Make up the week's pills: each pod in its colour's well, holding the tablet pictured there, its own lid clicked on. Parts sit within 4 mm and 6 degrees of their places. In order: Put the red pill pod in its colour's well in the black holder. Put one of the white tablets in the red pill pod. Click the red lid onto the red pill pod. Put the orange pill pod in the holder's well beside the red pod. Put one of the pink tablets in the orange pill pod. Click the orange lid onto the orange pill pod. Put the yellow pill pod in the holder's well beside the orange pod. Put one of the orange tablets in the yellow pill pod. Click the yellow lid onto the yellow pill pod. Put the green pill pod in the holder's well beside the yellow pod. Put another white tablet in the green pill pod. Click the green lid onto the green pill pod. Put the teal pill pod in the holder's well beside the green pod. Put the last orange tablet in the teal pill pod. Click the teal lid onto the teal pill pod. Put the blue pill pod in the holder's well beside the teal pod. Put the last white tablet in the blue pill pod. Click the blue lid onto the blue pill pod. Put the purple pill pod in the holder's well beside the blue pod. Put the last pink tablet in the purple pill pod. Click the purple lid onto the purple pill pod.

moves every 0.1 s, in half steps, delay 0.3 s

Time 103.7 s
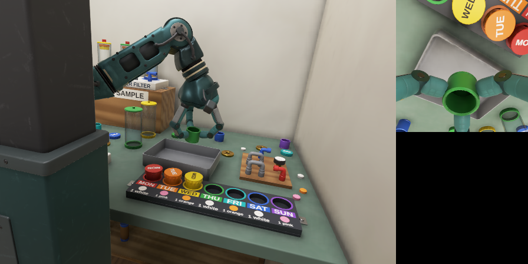C518 R506549393496599517404492527032t500474635i522512636m480511635e438518363

R541558449496522491500
R523552473498512494500
R509540489499506496500
R501522497
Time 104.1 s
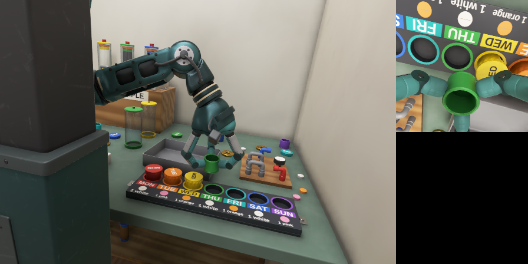C518 R519559375509599514415501552032t500474635i522512636m480511635e434518369

hold
hold
hold
R502506503492500506500
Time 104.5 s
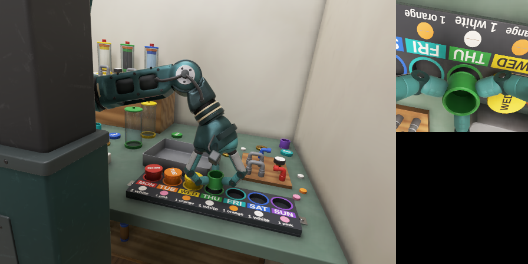C518 R521566373512598513417503556032t500474635i521512636m480511635e434518370

R502512506485500510500
R501518504488500508500
R499522503
R498522501
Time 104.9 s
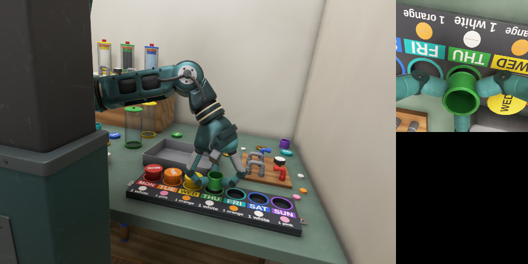C518 R521567373510599509417503556032t500474635i521512636m480511635e435518369

R499516498t500509495i486491490m513493493
Rt500503498i495497497m505497498
Rt500499500i501500500m500500501
Rt500499500m499501500
